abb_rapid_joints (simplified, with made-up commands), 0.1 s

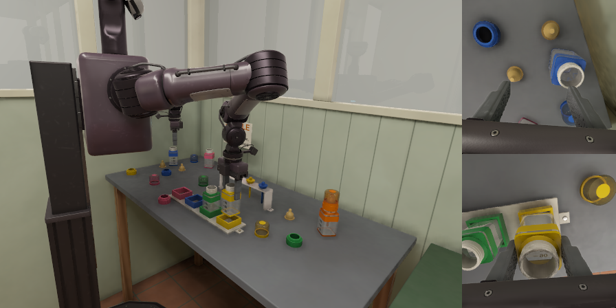R joints 105 40 -120 121 -67 -1 -22, 382 -151 125, 0 0 -100, 17 -99 0, 51. L joints 122 83 -133 85 -80 5 -104, 405 544 153, 0 -1 -100, 27 96 -1, 72. Torso joints 770. Base. Camera -63 -914 518, 48 83 -27, 87 -49 4
T_ROB_R: MoveAbsJ [104.6,39.9,-120.0,121.0,-66.9,-0.9,-21.7], v10, fine, tool0;
T_ROB_R: g_MoveTo 51.0;
T_ROB_L: MoveAbsJ [122.5,82.9,-132.8,85.4,-79.8,5.1,-104.0], v10, fine, tool0;
T_ROB_L: g_MoveTo 72.0;
Set_torso [770.3];
Set_base [0.0,0.0,0.0];

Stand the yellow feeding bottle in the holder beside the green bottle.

T_ROB_R: MoveAbsJ [104.1,39.3,-120.4,120.8,-65.9,-1.7,-25.9], v50, fine, tool0;
T_ROB_R: g_MoveTo 45.1;
T_ROB_L: MoveAbsJ [119.6,80.4,-133.1,76.3,-77.6,7.7,-112.9], v400, fine, tool0;
Set_base [0.0,-0.1,0.0];
